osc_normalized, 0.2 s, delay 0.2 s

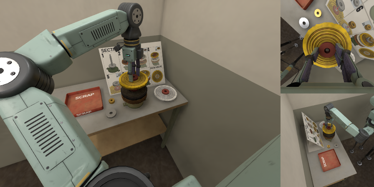R 650 -206 1021, 0 0 -100, 68 -73 0, 48. Camera 230 -37 1315, 66 -32 -68, -44 -90 0

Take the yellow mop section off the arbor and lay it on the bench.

[-0.001, 0.001, 0.035, 0.000, 0.000, 0.000, 0.36]
